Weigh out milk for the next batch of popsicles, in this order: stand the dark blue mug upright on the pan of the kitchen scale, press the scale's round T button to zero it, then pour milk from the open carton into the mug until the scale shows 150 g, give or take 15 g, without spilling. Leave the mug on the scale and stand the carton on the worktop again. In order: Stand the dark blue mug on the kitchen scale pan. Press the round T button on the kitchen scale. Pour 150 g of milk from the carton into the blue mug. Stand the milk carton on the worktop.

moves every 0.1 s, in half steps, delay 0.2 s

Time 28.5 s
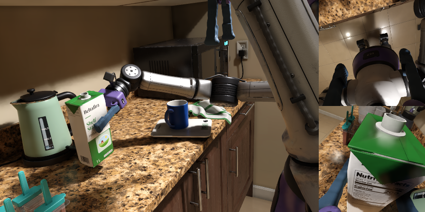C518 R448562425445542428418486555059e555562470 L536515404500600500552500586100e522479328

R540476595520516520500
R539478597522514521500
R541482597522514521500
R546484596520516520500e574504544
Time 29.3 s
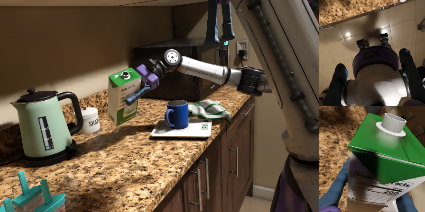C518 R468556468418538458443445561059e588562494 L536515404500600500552500586100e522479328

R556502589518512518500
R559508585518512516500
R561512585517512514500e580514509
R561514583515512514500e576508506
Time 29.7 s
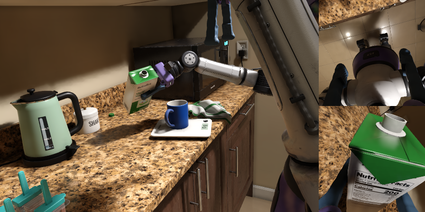C518 R480557488409532472458430558059e605567498 L536515404500600500552500586100e522479328

R560516579515510514500e572508502
R556516571515510514500
R543508551511508509500
R527506531508504505500
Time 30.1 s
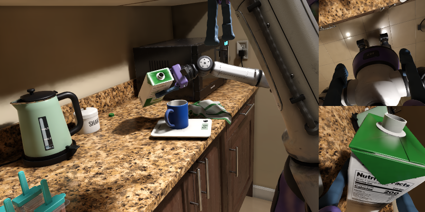C518 R493561506404524483471420553059e622569499 L536515404500600500552500586100e522479328

R511500513
hold
hold
hold
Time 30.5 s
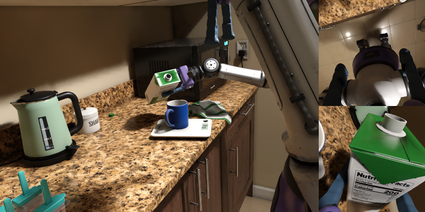C518 R497563510404523486473418551059e625570498 L536515404500600500552500586100e522479328

R500496500
R502500502506500505500
R506506503513500508500
R509510505521500510500
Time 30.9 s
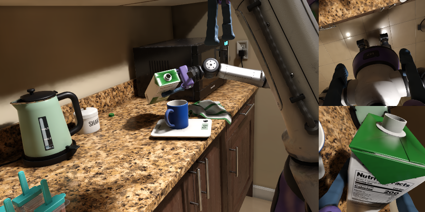C518 R497563510403521486474417549059e625570498 L536515404500600500552500586100e522479328

R509512509528500515500
R507512509532500518500
R503508506532500516500
R500502504529500513500
